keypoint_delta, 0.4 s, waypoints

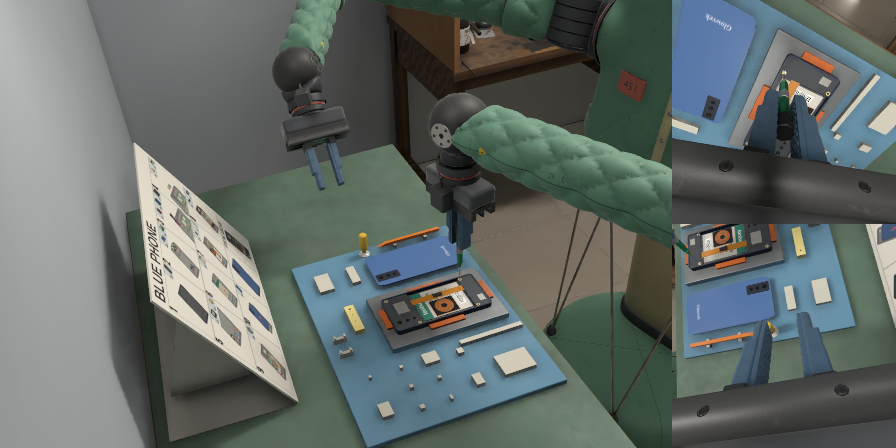R -79 671 1029, 22 71 -67, -95 0 -31, 24. L 127 710 888, 1 100 0, 52 0 -85, 12. Camera 829, -6 60 80, 99 10 0

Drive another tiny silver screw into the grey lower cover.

R500500500 L500499501503501522497501474
